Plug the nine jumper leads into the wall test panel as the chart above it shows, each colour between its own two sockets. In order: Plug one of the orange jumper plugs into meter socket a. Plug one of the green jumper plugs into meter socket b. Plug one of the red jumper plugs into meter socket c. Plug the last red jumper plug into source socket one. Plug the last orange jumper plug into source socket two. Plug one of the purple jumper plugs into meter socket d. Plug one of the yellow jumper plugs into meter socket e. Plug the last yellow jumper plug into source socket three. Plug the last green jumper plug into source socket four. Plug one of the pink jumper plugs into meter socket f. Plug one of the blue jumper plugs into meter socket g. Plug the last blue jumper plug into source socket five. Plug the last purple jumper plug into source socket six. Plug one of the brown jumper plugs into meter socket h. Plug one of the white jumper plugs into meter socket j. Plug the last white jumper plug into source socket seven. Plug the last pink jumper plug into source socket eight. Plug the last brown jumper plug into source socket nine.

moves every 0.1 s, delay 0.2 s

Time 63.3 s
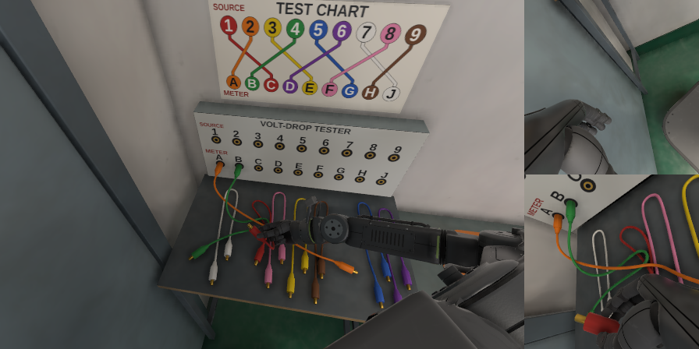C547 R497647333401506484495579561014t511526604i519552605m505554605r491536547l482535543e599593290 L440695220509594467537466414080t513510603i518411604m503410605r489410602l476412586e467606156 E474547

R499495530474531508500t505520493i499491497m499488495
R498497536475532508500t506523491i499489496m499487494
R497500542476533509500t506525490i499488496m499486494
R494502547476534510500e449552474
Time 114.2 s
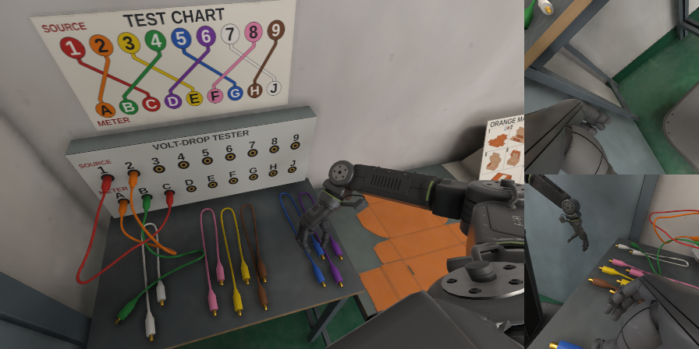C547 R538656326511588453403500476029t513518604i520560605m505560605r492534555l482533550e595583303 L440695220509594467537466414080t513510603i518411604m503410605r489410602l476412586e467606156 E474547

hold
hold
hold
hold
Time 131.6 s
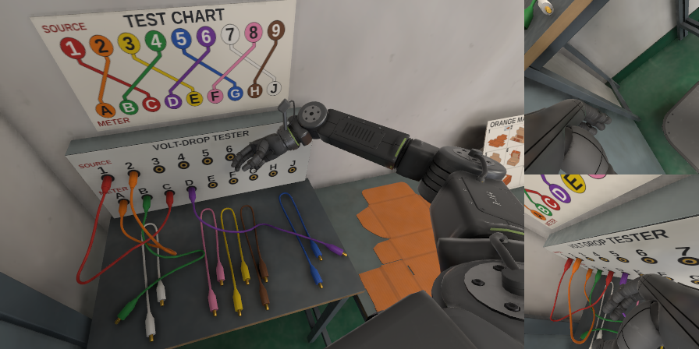C547 R487607349443527422438549562030t512518604i520560605m506560605r491534555l482533550e580580317 L440695220509594466537466414080t513510603i518411604m503410605r489410602l476412586e467606156 E474547

R500539461531465506500
R498541461530465506500
R496543460530464507500
R494545459529464507500e488515498
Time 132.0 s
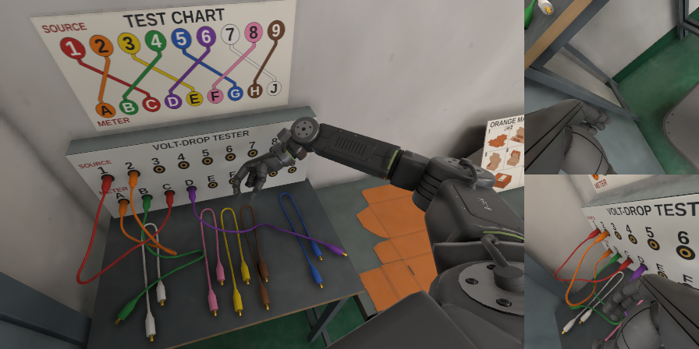C547 R488620338470551419416526547030t512518604i520560605m506560605r491534555l482533550e578585316 L440695220509594466537466414080t513510603i518411604m503410605r489410602l476412586e467606156 E474547

R493547458528463507500e486515499
R491548458526463507500
R489548459525462508500
R486547460521465508500
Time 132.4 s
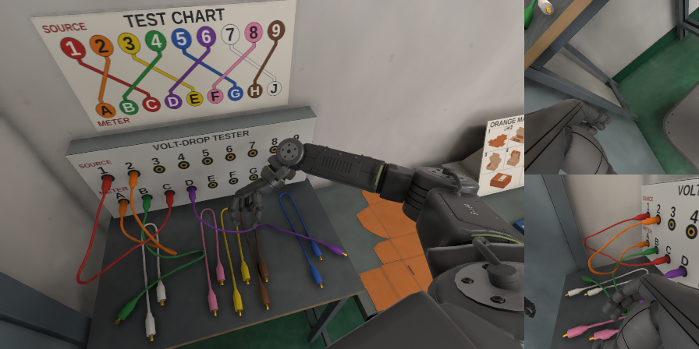C547 R487635326495573432402509517030t512518604i520560605m506560605r491534555l482533550e574590315 L440696220509594466537466414080t513510603i518411604m503410605r489410602l476412586e467606156 E474547

R484547462517470507500
R484545465511479505500
R484540469
R487530477503494501500
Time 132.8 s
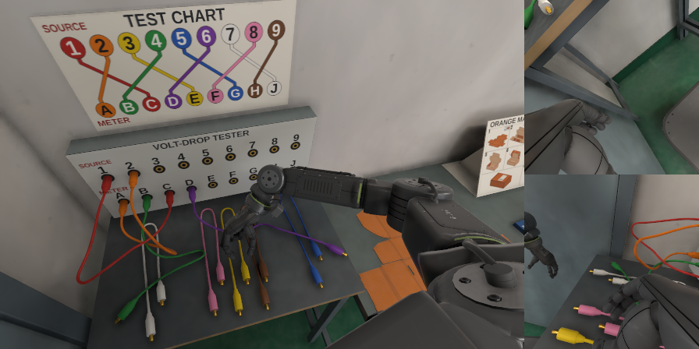C547 R484650315510586450402501482030t512518604i520560605m506560605r491534555l482533550e567597314 L440695220509594466537466414080t513510603i518411604m503410605r489410602l476412586e467606156 E474547

R492518485
hold
hold
hold
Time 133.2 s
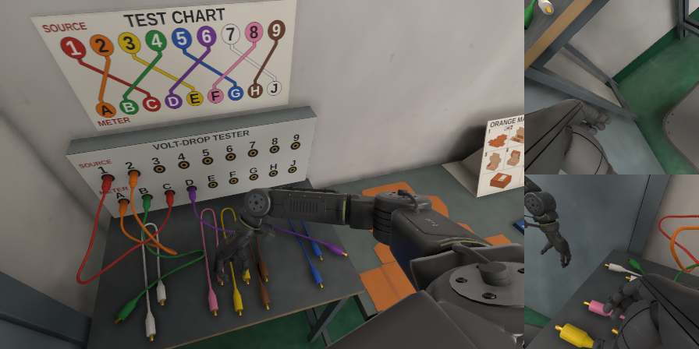C547 R480659308512588454403500474030t512518604i520560605m506560605r491534555l482533550e563601312 L440695220509594467537466414080t513510603i518411604m503410605r489410602l476412586e468606156 E474547

hold
R501508495501501500500
R502516490
R504525485501501500500
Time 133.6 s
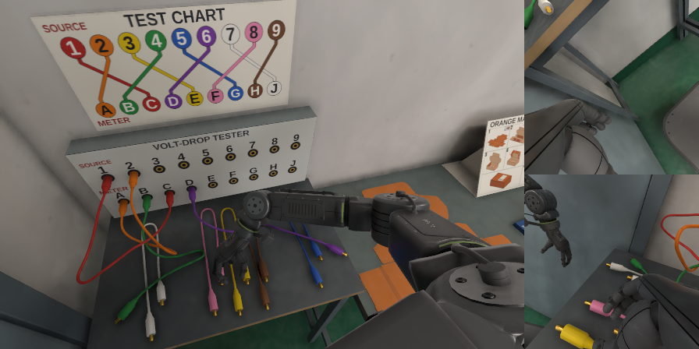C547 R480660308512588454403500474030t512518604i520560605m506560605r491534555l482533550e563601312 L440695220509594467537466414080t513510603i518411604m503410605r489410602l476412586e467606156 E474547

R504529482501501500500
R504530482
R504527484
R503522487e499506493
